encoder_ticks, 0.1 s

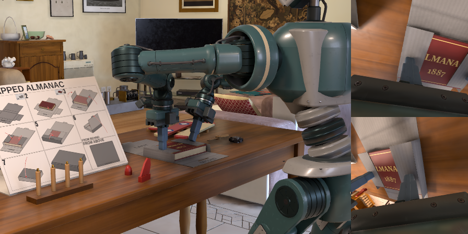R joints 75 0 -91 73 -85 63 -131, 416 163 46, -17 44 -88, 30 -83 -47, 0. L joints 86 71 -104 120 80 -76 70, 369 306 43, 0 0 -100, 34 -94 0, 0. Torso joints 367. Base. Camera -1148 1112 445, 86 -48 -18, -49 -87 0
2903,2049,1011,2879,1077,2762,553,0,3030,2854,864,3410,2959,1188,2845,0,367,0,0,2048

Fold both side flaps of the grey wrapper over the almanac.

2893,2058,1017,2881,1081,2753,540,1,3029,2851,865,3406,2965,1190,2842,0,367,0,0,2048
